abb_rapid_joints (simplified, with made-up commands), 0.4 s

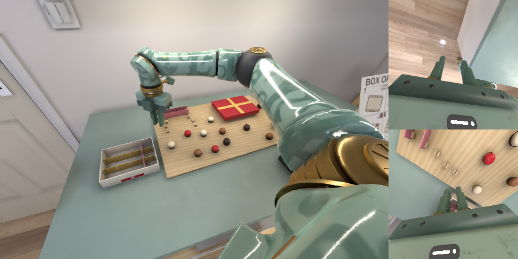R joints 112 46 -98 85 -118 106 -106, 591 -289 882, 0 1 -100, -93 -37 0, 15. L joints 95 39 -70 97 131 -131 -103, 551 201 899, 0 -1 -100, -45 -89 1, 38. Torso joints 200. Base. Head -46 42. Camera 188 -61 1239, 51 -54 -67, -72 -69 0
T_ROB_R: MoveAbsJ [111.6,46.4,-97.6,85.4,-118.1,105.5,-106.5], v10, fine, tool0;
T_ROB_R: g_MoveTo 15.5;
T_ROB_L: MoveAbsJ [94.6,39.3,-69.9,97.3,131.3,-130.9,-103.0], v10, fine, tool0;
T_ROB_L: g_MoveTo 38.2;
Set_torso [199.5];
Set_base [0.0,0.0,0.0];
Set_head [-46.4,41.7];

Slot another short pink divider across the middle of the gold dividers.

T_ROB_R: MoveAbsJ [110.5,47.3,-97.0,70.9,-119.3,106.6,-94.3], v300, fine, tool0;
T_ROB_L: MoveAbsJ [94.6,39.2,-70.0,97.2,131.3,-130.9,-103.0], v10, fine, tool0;
Set_base [0.1,0.2,0.0];
Set_head [-46.3,41.6];
